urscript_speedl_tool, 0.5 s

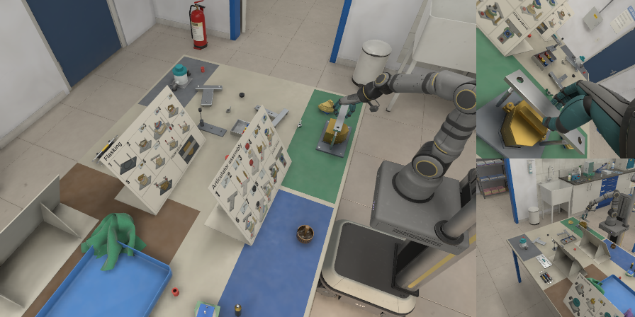R 429 881 965, -1 100 3, -92 -2 40, 25, tips 13 22 104, 18 59 105, 4 60 105. Base. Camera 1032, -1 77 64, 100 1 0

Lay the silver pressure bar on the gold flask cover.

speedl(in_tool([0.000, -0.001, 0.019, 0.00, 0.00, 0.00]), a=5)
rq_move(224)
set_thumb([0.000, 0.000, 0.000])
set_index([0.000, 0.000, 0.000])
set_middle([0.000, 0.000, 0.000])
set_base([0.000, 0.000, 0.000])
